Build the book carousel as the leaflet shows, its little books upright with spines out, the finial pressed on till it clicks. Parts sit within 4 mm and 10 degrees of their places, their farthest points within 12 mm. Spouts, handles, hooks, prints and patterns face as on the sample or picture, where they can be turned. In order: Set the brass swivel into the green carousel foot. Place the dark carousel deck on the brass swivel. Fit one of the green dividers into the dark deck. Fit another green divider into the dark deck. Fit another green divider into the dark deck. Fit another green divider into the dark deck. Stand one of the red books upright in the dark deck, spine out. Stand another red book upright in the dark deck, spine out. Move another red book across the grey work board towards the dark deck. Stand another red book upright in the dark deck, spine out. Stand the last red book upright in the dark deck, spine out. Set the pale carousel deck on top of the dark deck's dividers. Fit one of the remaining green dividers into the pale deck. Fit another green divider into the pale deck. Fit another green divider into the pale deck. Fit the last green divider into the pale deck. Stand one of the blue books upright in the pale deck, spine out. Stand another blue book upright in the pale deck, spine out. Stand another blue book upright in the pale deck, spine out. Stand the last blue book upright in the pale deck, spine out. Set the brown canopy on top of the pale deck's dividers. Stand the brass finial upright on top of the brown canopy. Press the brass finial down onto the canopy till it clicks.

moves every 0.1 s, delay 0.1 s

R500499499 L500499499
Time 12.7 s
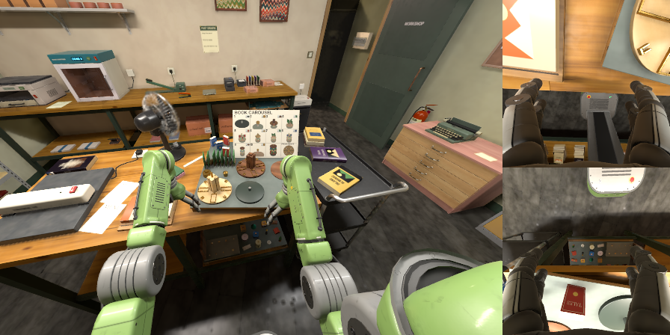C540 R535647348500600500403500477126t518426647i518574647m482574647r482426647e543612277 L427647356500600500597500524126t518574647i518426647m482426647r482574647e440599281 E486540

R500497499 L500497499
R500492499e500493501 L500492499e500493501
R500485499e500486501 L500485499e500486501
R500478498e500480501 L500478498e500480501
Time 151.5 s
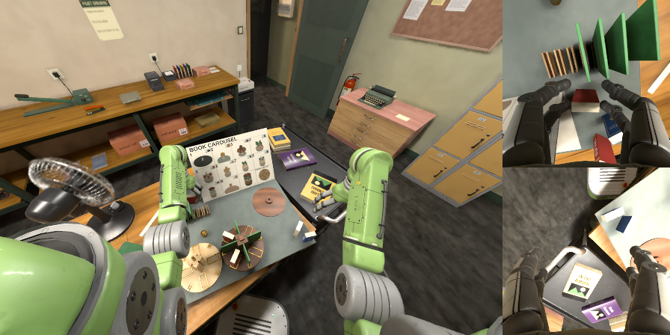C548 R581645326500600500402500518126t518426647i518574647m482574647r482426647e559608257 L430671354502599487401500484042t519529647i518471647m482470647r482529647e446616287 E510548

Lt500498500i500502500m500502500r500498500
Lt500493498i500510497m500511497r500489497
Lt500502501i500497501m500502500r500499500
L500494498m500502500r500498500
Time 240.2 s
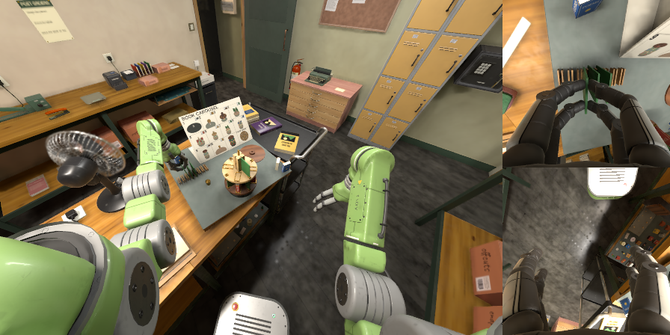C548 R581644326500600500402500518126t518426647i518574647m482574647r482426647e559607256 L411658397516598513578479559000t519507646i518493646m482493646r482507646e429597316 E510548

L509460491499500503500
L516457487499499504500
L525457484499499504500
L533462486498500504500
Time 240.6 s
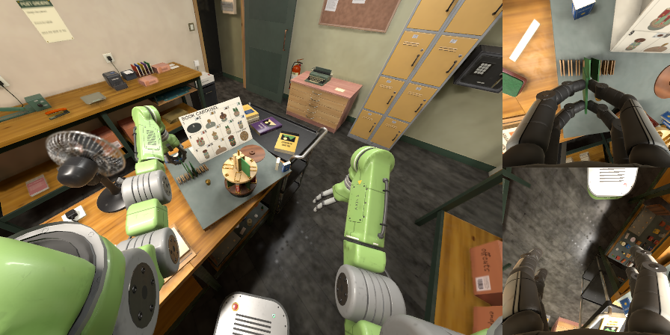C548 R581644326500600500402500518126t518426647i518574647m482574647r482426647e559607256 L415643393512598513578483560000t519507646i518493646m482493646r482507646e432595313 E510548

L538467492498500504500
L544473500498499504500
L548477506499499504500
L551481509499500504500
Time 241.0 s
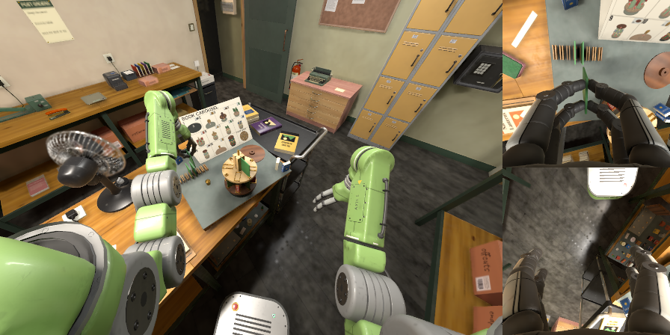C548 R581644326500600500402500518126t518426647i518574647m482574647r482426647e559607257 L434629392504599512578489561000t519507646i518493646m482493646r482507646e444590312 E510548

L552484509499500503500
L553488506
L554491503
L553494499
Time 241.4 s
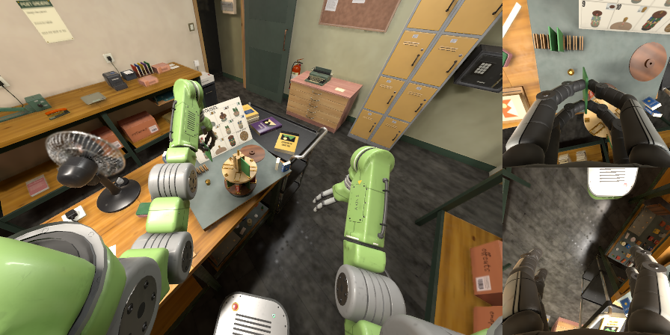C548 R581644326500600500402500518126t518426647i518574647m482574647r482426647e559607256 L453624395501599511579492561000t519507646i518493646m482493646r482507646e452586314 E510548

L551496497
L544499496
L535500495
L523502496
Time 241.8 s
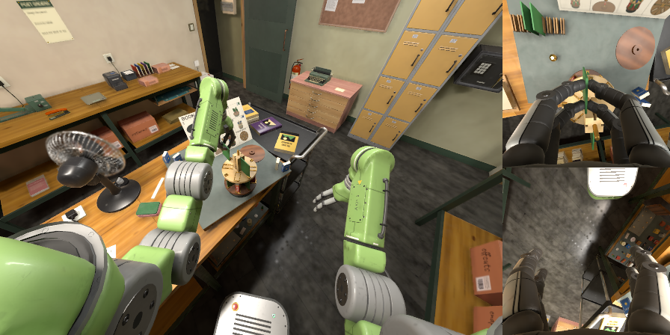C548 R581644326500600500402500518126t518426647i518574647m482574647r482426647e559607256 L473623394501599511579492561000t519507646i518493646m482493646r482507646e462586315 E510548

L513504497
L505505498
L501506498
hold
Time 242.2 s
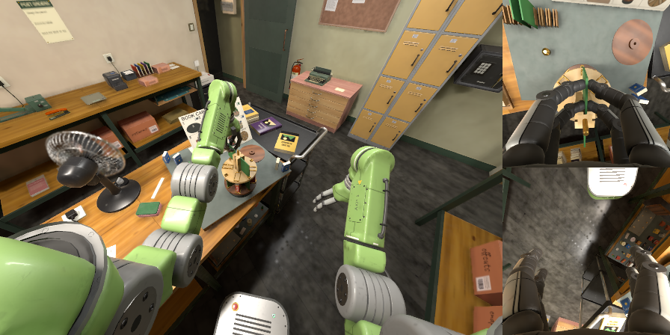C548 R581644326500600500402500518126t518426647i518574647m482574647r482426647e559607256 L479626393502599511579492561000t519507646i518493646m482493646r482507646e465588314 E510548

hold
hold
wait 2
L498500498
hold
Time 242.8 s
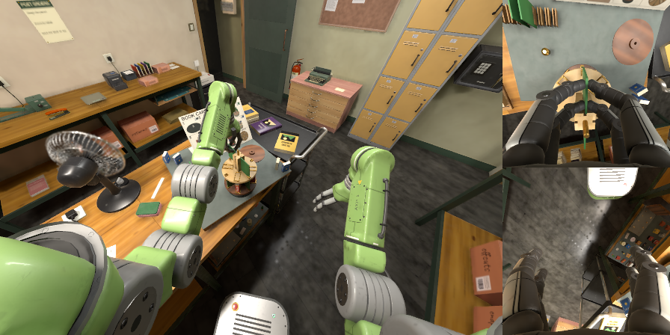C548 R581644326500600500402500518126t518426647i518574647m482574647r482426647e559607256 L478626393502599511579492561000t519507646i518493646m482493646r482507646e465588314 E510548

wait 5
L500499499
hold
L501499498501499500500
L502499496
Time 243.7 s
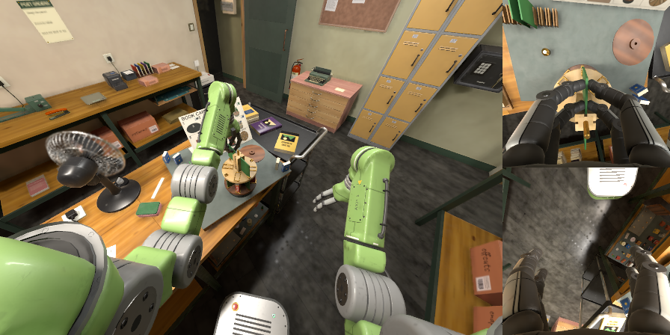C548 R581644326500600500402500518126t518426647i518574647m482574647r482426647e559607256 L478626393502599511578492561000t519507646i518493646m482493646r482507646e465589314 E510548

L503499495
L503498495
L501499496499500499500
L500499498498500498500
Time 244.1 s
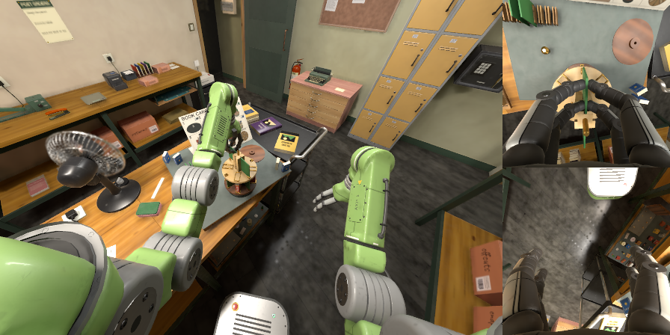C548 R581644326500600500402500518126t518426647i518574647m482574647r482426647e559607256 L480626392502599511578491562000t519507646i518493646m482492646r482507646e465589313 E510548

L499499499498500498500
L500499499498500498500
L500500498497500498500
hold
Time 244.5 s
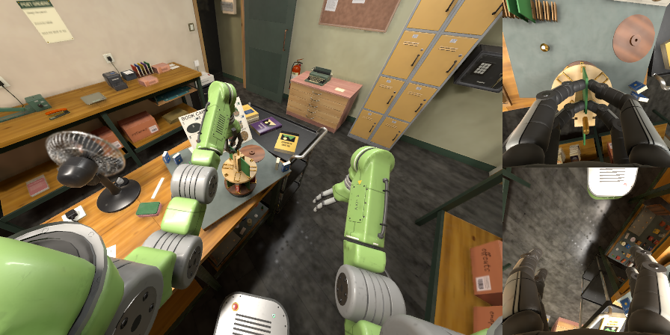C548 R581644326500600500402500518126t518426647i518574647m482574647r482426647e559607256 L480626392505600508578491562000t519507646i518493646m482492646r482507646e465587314 E510548

L499500498498500498500
hold
L499501499499500499500
L500503499
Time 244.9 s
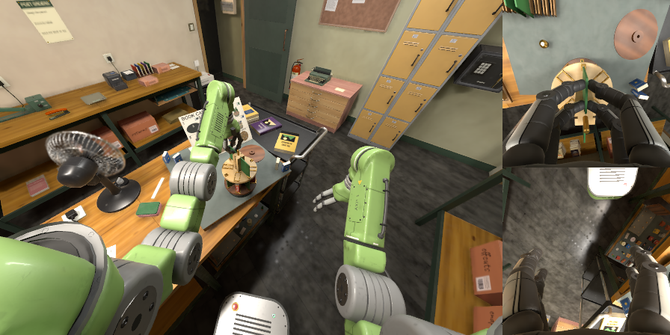C548 R581644326500600500402500518126t518426647i518574647m482574647r482426647e559607256 L480626392507600505578491562000t519507646i518493646m482492646r482507646e464587315 E510548

L500503499
L500503498
L500504498
L500504498501500500500
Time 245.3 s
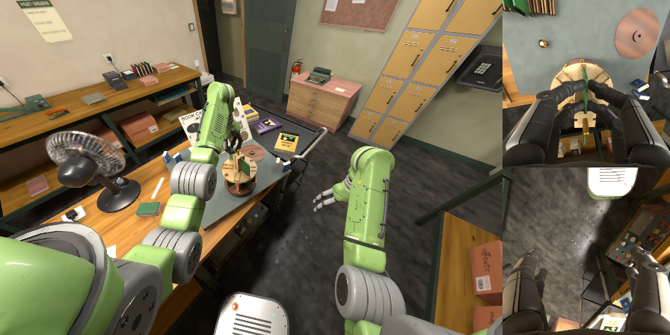C548 R581644326500600500402500518126t518426647i518574647m482574647r482426647e559607256 L480628392507600505578492562000t519507646i518493646m482492646r482507646e464588315 E510548

L500503498
hold
hold
Lt500495498i500508497m500507497r500492497
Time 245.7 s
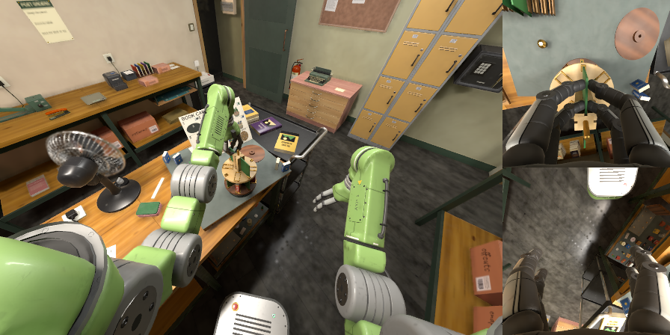C548 R581644326500600500402500518126t518426647i518574647m482574647r482426647e559607256 L480629392507600506578491562001t518509646i518491647m482491646r482508646e464589315 E510548

Lt499500500i500501500m500501500r500499500
Lt500501500i500499500m500499500r500501500
Lt500502500i500499500m500499500r500502500
Lt500502500i500498500m500498500r500502500
Lt500503500i500497500m500497500r500503500
Lt500503500i500496500m500497500r500503500
Lr500503500
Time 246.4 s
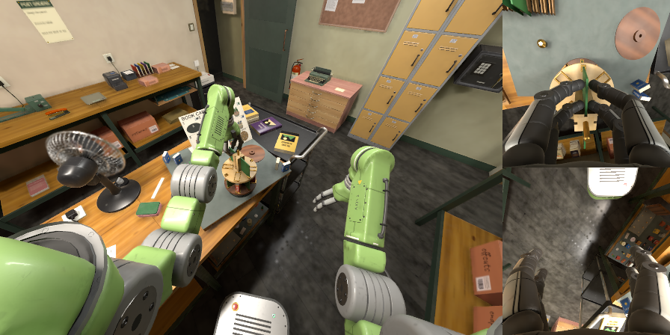C548 R581644326500600500402500518126t518426647i518574647m482574647r482426647e559607256 L480629392507600506578491562007t519512646i518489646m482489646r482511646e464589315 E510548

Lt500502500m500498500
Lr500502500
Li500499500
Lm500499500
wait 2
L500491499
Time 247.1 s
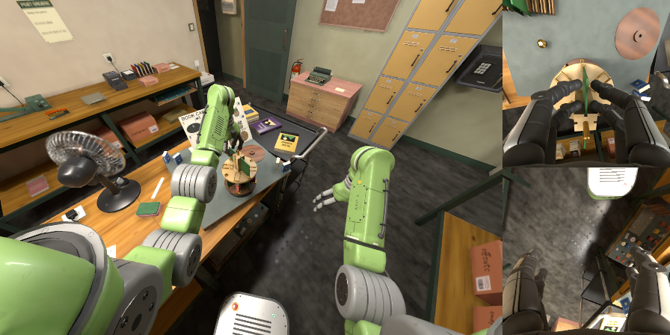C548 R581644326500600500402500518126t518426647i518574647m482574647r482426647e559607256 L480629392507600506578491562011t519514646i518486647m482486646r482514646e464589315 E510548

L500484499
L499484499
L496489498
L487492500
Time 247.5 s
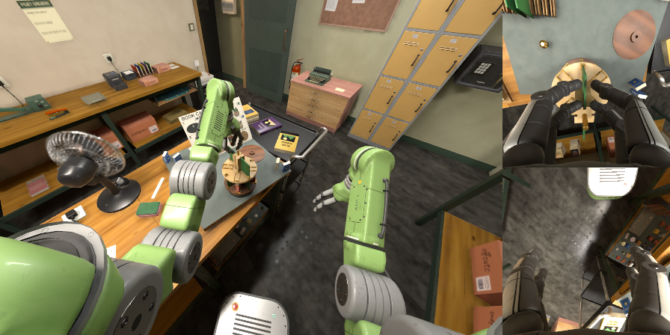C548 R581644326500600500402500518126t518426647i518574647m482574647r482426647e559607256 L479624392507600506578491562011t519514646i518486647m482486646r482514646e464585315 E510548

L477494502501501500500
L465499504501501499500
L456505505501500498500
L452513505502500498500
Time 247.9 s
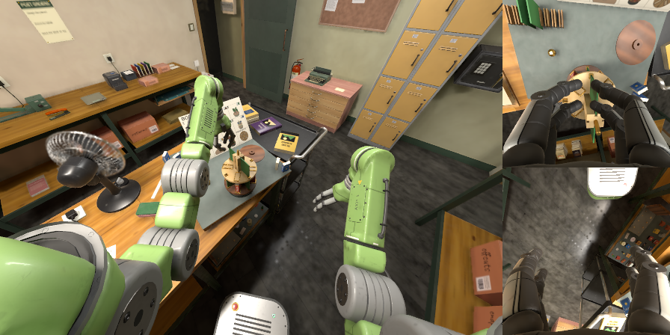C548 R581644326500600500402500518126t518426647i518574647m482574647r482426647e559607256 L466624394508599507578489562011t519514646i518486647m482486646r482514646e457585316 E510548

L453520503502501498500
L455526502502501497500
L457529502502501497500
L458529503503500498500
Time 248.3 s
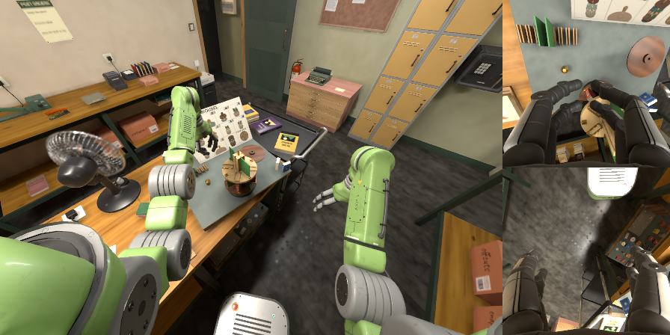C548 R581644326500600500402500518126t518426647i518574647m482574647r482426647e559607256 L447634396513599509578484560011t519514646i518486647m482486646r482514646e447591316 E510548

L459529503503500498500
L459529503
L458528503502500499500
L460527503502500499500
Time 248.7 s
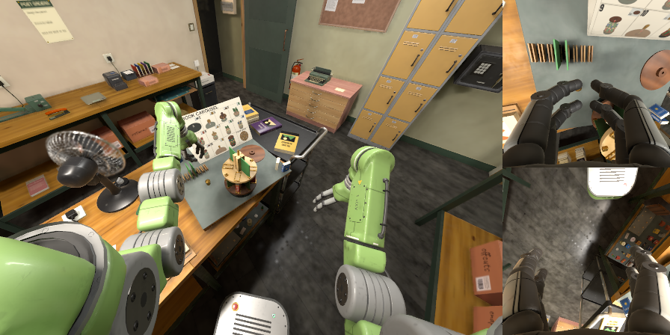C548 R581644326500600500402500518126t518426647i518574647m482574647r482426647e559607256 L429647398515598512578481560012t519514646i518486647m482486646r482514646e438596317 E510548

L464525503
L471521502501500500500
L479516501
L489511500
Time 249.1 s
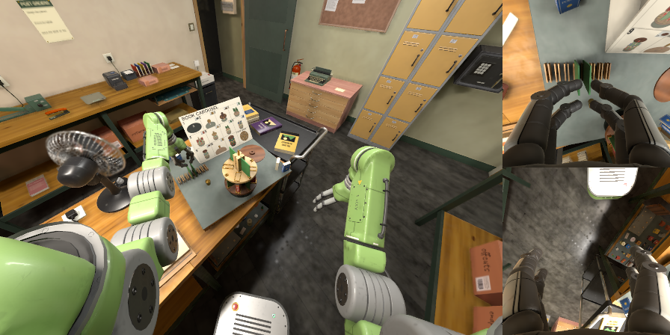C548 R581644326500600500402500518126t518426647i518574647m482574647r482426647e559607256 L417656400517598512578479559012t519514646i518486647m482486646r482514646e432597318 E510548

L496507499
L500506499
L501504499
L501502498
